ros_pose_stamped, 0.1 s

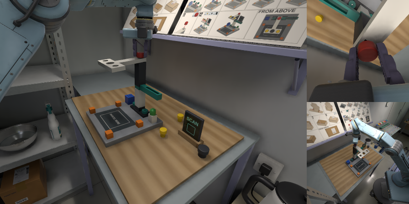R 634 -181 295, 0 0 -100, -7 100 0, 29. Camera 43 -358 392, 87 19 -44, 24 -97 5
pose: {position: {x: 0.6337, y: -0.1814, z: 0.2948}, orientation: {x: 0.034, y: -0.999, z: -0.001, w: 0.002}}
gripper: {position: 0.0293}

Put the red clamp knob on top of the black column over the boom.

pose: {position: {x: 0.6326, y: -0.1815, z: 0.2958}, orientation: {x: -0.048, y: -0.999, z: -0.003, w: -0.002}}
gripper: {position: 0.0275}
